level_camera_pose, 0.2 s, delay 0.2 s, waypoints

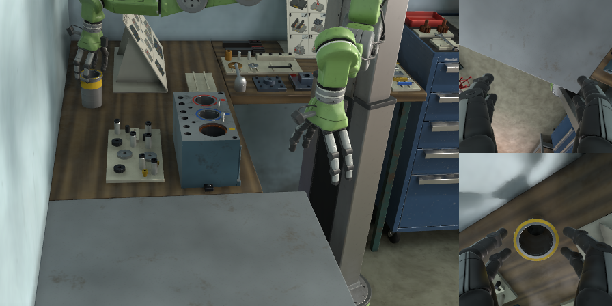R -403 898 1995, -9 100 3, 33 0 95, 86, tips 19 -51 146, 18 51 147, -18 51 147, -18 -51 146. L 239 726 1216, 0 100 0, -52 0 85, 126, tips 18 74 147, 18 -74 147, -18 -74 147, -18 74 147. Base. Camera 1017, 3 51 86, 100 -6 0
R399725749491600503533500595086t500500500i500500500m500500500r500500500 L560681554500600500448500585126t500500500i500500500m500500500r500500500 B500500500

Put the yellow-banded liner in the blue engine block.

R399727749491600503534500594086i500501500r500501500
